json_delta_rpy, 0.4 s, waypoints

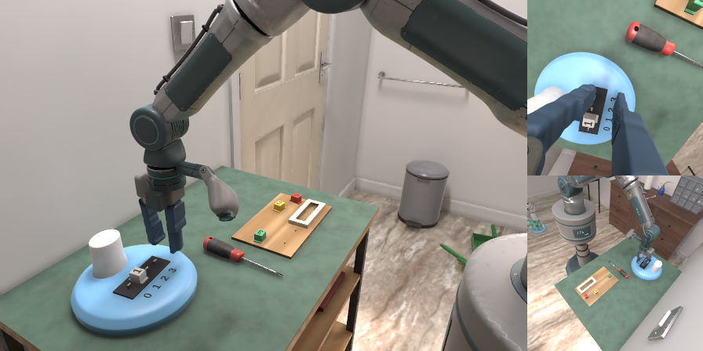R 623 263 93, 0 0 -100, -93 -37 0, 32. Base. Camera 29 568 551, 67 -61 -43, -67 -74 1

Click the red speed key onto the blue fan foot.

{"arm": {"position": {"x": 15.6, "y": -152.6, "z": -5.4}, "rotation": {"roll": -0.1, "pitch": 0.0, "yaw": -5.3}}, "base": {"forward": 0.0, "left": 0.1, "turn_left": 0.0}}
